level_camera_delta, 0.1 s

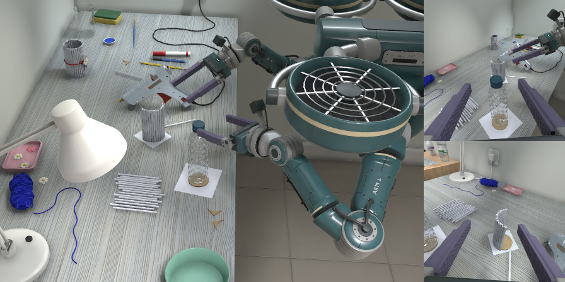R -52 852 1263, -80 41 -44, -49 -1 87, 80. L 37 788 1022, -61 31 73, 76 0 65, 80. Camera 1014, 2 63 77, 100 -3 0

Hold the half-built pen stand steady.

done
